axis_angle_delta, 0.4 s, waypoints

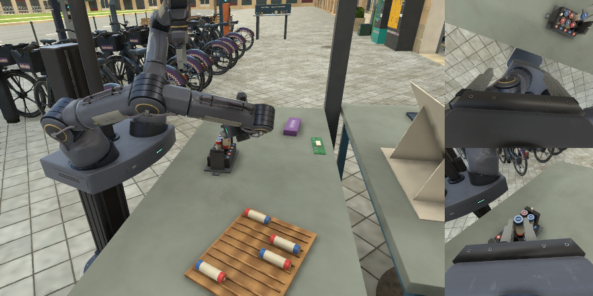R 456 115 121, -75 43 -50, 50 87 0, 19. L 201 241 323, 0 -1 -100, 48 -88 1, 110. Base. Camera 895 -699 529, -44 78 -45, 88 47 -4

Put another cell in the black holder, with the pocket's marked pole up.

right position: 0.1 -0.2 -0.3; rotation: -0.20 -0.92 -0.34 0.3; gripper: 0.1
left position: 0.0 0.0 0.0
